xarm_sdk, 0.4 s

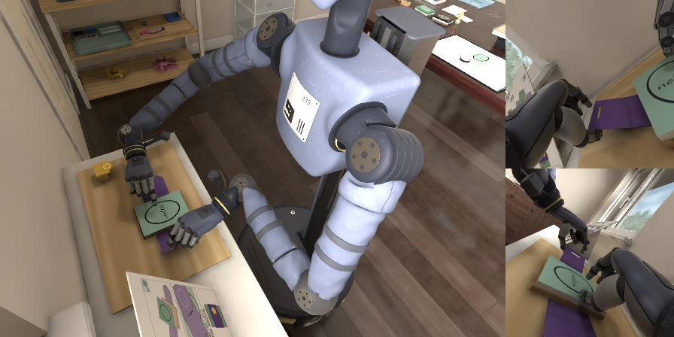R 498 -93 51, -2 64 -77, -2 77 64, 9, tips 15 31 124, 16 66 126, 6 44 74, -10 40 66, -21 39 60. L 456 77 53, 54 25 -80, -79 -17 -58, 25, tips 15 -18 125, 15 -74 125, 6 -43 75, -10 -40 67, -21 -39 60. Base. Camera 444 496 821, -26 -60 -76, -93 36 3
right.set_servo_cartesian([498.5, -93.0, 50.7, 140.0, 0.0, -178.3])
right.set_gripper_position(81)
right.move_thumb(15.2, 30.7, 123.7)
right.move_index(15.6, 65.9, 125.5)
right.move_middle(6.2, 43.6, 74.3)
right.move_ring(-9.8, 40.3, 66.3)
right.move_little(-21.2, 39.1, 59.7)
left.set_servo_cartesian([456.3, 77.2, 53.0, -144.0, 6.2, -73.2])
left.set_gripper_position(226)
left.move_thumb(14.6, -18.3, 124.6)
left.move_index(15.3, -74.4, 125.1)
left.move_middle(6.5, -43.3, 74.6)
left.move_ring(-9.8, -40.5, 66.6)
left.move_little(-21.3, -39.2, 60.1)
base.move(0.0, 0.0, 0.0)

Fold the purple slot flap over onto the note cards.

right.set_servo_cartesian([498.6, -93.1, 48.5, 140.0, -0.1, -178.3])
right.set_gripper_position(134)
right.move_thumb(14.2, 23.9, 125.0)
right.move_index(15.4, 66.1, 125.6)
right.move_middle(6.5, 43.7, 74.1)
right.move_ring(-10.6, 40.3, 65.8)
right.move_little(-21.3, 39.1, 59.1)
left.set_servo_cartesian([465.4, 52.2, 84.0, -144.5, 3.1, -73.3])
left.set_gripper_position(225)
left.move_thumb(14.8, -18.5, 124.6)
left.move_index(15.3, -74.6, 125.1)
left.move_middle(6.5, -43.3, 74.8)
left.move_ring(-9.9, -40.3, 65.9)
left.move_little(-21.4, -39.2, 59.5)
